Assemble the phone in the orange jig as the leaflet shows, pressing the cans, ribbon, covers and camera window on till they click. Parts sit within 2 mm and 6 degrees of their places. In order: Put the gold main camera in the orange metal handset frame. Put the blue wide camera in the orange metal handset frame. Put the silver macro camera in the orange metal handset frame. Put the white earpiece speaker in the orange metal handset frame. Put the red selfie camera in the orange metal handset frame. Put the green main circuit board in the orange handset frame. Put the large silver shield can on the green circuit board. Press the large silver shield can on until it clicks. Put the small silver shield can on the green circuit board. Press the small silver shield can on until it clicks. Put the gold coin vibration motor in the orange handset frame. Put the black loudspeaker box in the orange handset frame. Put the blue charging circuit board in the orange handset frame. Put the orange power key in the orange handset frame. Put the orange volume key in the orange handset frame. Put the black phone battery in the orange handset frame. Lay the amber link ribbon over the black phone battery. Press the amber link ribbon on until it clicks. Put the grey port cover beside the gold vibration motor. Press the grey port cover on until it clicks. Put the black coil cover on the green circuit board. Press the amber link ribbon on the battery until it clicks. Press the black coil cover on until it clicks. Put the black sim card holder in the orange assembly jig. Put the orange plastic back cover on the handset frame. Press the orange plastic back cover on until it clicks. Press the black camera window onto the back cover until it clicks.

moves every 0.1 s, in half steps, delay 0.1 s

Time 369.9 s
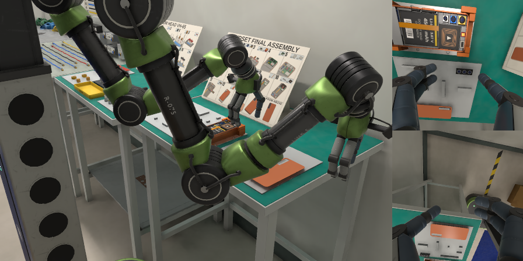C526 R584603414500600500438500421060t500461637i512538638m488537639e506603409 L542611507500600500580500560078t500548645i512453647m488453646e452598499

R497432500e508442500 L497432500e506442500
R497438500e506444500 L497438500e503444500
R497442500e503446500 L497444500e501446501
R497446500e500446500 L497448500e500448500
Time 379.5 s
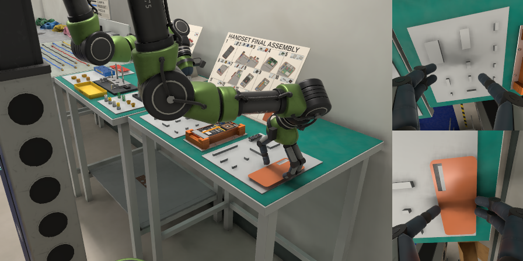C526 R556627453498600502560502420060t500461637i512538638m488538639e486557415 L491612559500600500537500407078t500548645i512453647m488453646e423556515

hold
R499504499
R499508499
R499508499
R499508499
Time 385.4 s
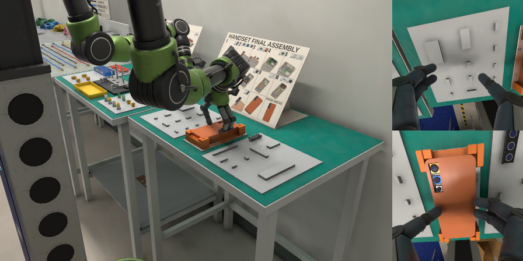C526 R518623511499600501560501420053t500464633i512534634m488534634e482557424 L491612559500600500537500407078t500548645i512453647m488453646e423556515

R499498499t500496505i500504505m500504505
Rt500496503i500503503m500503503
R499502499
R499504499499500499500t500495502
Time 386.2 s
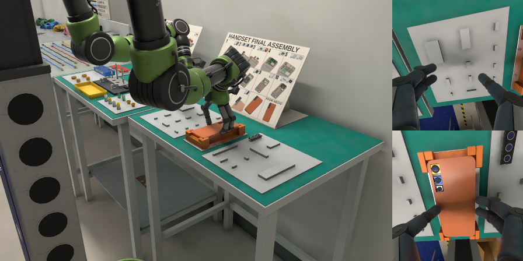C526 R518622511500600501560501420061t500461639i512539640m488539640e482557424 L491612559500600500537500407078t500548645i512453647m488453646e423556515

R497498497
R497488497
R496484502500500500500t500507491i500492491m500492491
R495486506501500501500t500513490i500488491m500488491
R488492513504500504500t500513492i500489493m500489493
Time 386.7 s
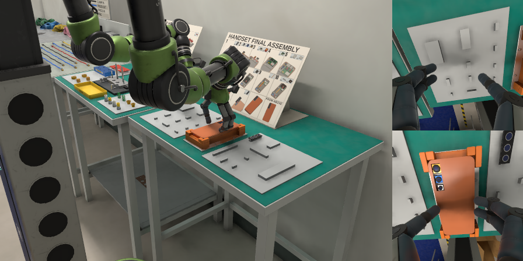C526 R518620511499600501560501420054t500463635i512534635m488534636e482557424 L491612559500600500537500407078t500548645i512453647m488453646e423556515

R483500522507500507500t500510496i500492497m500492497
R480506525510500507500t500508497i500495498m500495498
R483510522509500505500t500503499i500497499m500497499
R487512515507500504500t500504499i500496499m500496499
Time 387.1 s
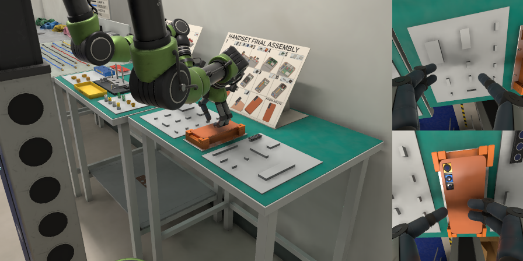C526 R515620515497600504560505420032t500475629i512525631m488524631e483557425 L491612559500600500537500407078t500548645i512453647m488453646e423556515

R492512506t500499501i500500501m500500501
R496510502t500503500i500498500m500498500
R499508499t500499501i500501501m500501501
R499506499
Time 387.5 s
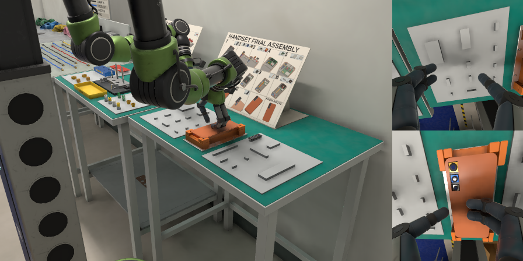C526 R514623517495600507560509420028t500478629i512522630m488522630e483556425 L491612559500600500537500407078t500548645i512453647m488453646e423556515

R500506497m500501500
R500506497
hold
R499506499
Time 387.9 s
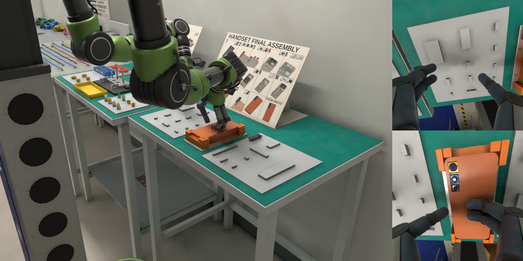C526 R514623517495600507560509420029t500476629i512522630m488522630e483556425 L491612559500600500537500407078t500548645i512453647m488453646e423556515

Rm500501501
hold
Ri500501501
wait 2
R500496497
R503488497m500501502
R514486494i500501501
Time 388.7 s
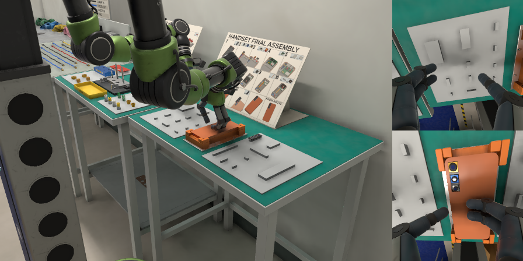C526 R514623517495600507560509420029t500476629i512523630m488523630e483556425 L491612559500600500537500407078t500548645i512453647m488453646e423556515

R528486490499500499500t500504500i500496500m500496500
R557488481497502497500t500505500i500495500m500494499
R583490473494504497500t500505500i500495500m500494499
R604492467493504496500t500502500m500498499
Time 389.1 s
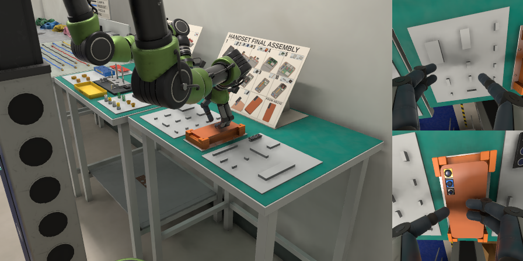C526 R517622516495600507560508420027t500478629i512522631m488522631e484556426 L491612559500600500537500407078t500548645i512453647m488453646e423556515

R614496465494504495500t500503499i500497499m500497499
R616510464493504493500t500502500i500497500m500497500
R611520465494504495500t500503499i500498499m500498499
R589526472494502495500t500501500i500499500m500499500
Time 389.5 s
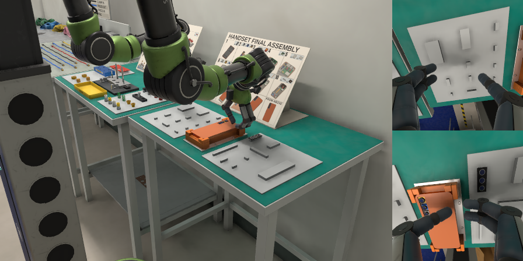C526 R534621511497600504558504419018t500482629i512517631m488517630e491555430 L491612559500600500537500407078t500548645i512453647m488453646e423556515

R561528480
R533520487
R514510494499500499500
hold
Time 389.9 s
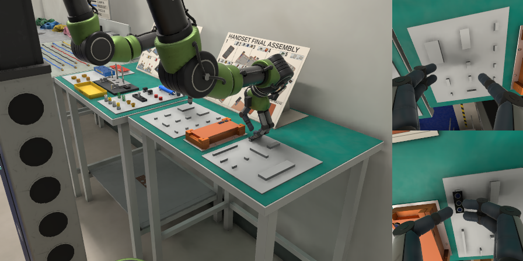C526 R549626506500600501557501418015t500484629i512516630m488516630e497553433 L491612559500600500537500407078t500548645i512453647m488453646e423556515

hold
hold
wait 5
R499504499
R500510497500496500500
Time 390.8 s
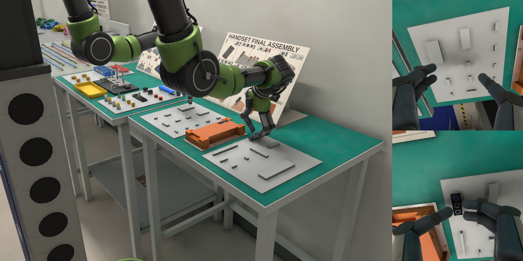C526 R550626506500600500557500418015t500484629i512516630m488516630e498552434 L491612559500600500537500407078t500548645i512453647m488453646e423556515

R500514497
R500512497501494499500
R499510499
R499508499
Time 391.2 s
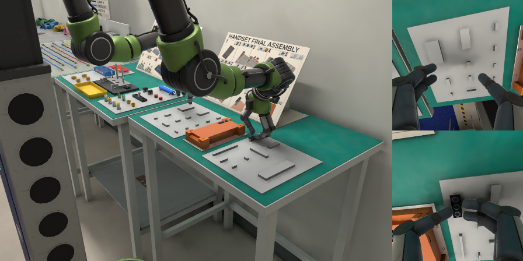C526 R550628506500600500559500419015t500484629i512516630m488516630e498552434 L491612559500600500537500407078t500548645i512453647m488453646e423556515

hold
hold
hold
hold
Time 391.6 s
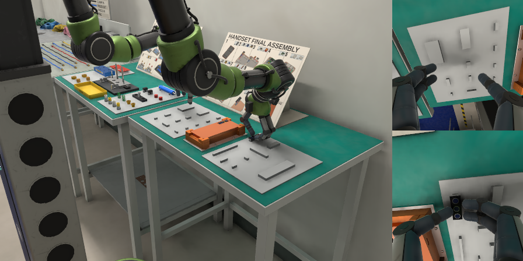C526 R550630506500600500560500420015t500484629i512516630m488516630e499552434 L491612559500600500537500407078t500548645i512453647m488453646e423556515

Rt500504500i500495500m500496500
hold
Rt500504500i500495500m500495500
Rt500504500i500499500m500495500
Rt500502501m500501500
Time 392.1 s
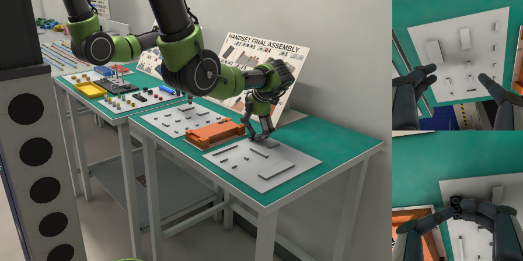C526 R550629506500600501560500420009t500487629i512513631m488513630e499552434 L491612559500600500537500407078t500548645i512453647m488453646e423556515

Rt500501499i500498499m500499499
Rt500502498i500497498m500498498
Rt500503498i500496498m500497498
Rm500497499
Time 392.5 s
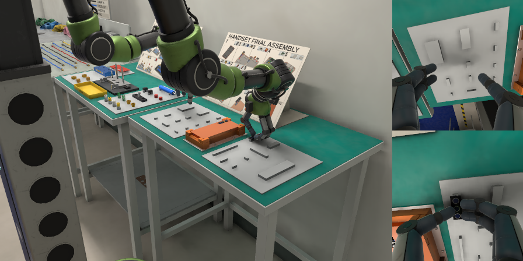C526 R550629506500600501560500420008t500487629i512513631m488513631e499552434 L491612559500600500537500407078t500548645i512453647m488453646e423556515

Rt500503499
hold
hold
R499494499
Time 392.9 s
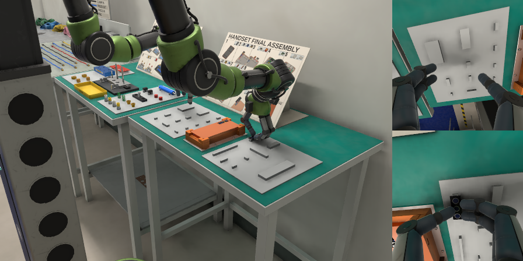C526 R550629506500600501560500420008t500487629i512512631m488513631e499552434 L491612559500600500537500407078t500548645i512453647m488453646e423556515

R497484500
R490466505
R478454513501500501500
R458456529
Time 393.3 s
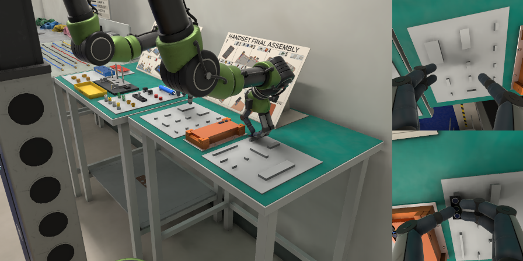C526 R549626506500600500559500420008t500487630i512512631m488512631e498552434 L491612559500600500537500407078t500548645i512453647m488453646e423556515

R437464543503500503500
R424478552504500504500
R417490557506500505500
R417498560506500505500
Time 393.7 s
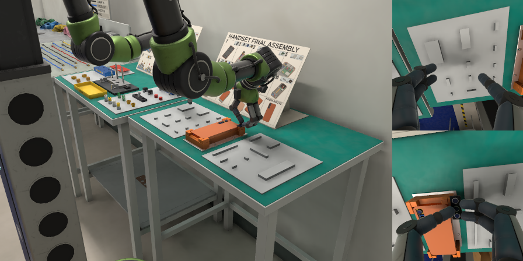C526 R541621512499600502559502420008t500487630i512512631m488512631e494553434 L491612559500600500537500407078t500548645i512453647m488453646e423556515

R421502555i500498499
R436504545504500504500
R454504531
R474502517
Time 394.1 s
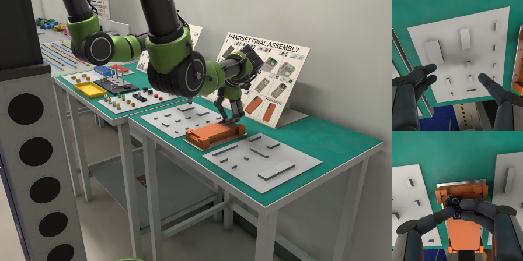C526 R527621523497600504559505420008t500487630i512512631m488512631e491553435 L491612559500600500537500407078t500548645i512453647m488453646e423556515

hold
hold
hold
hold
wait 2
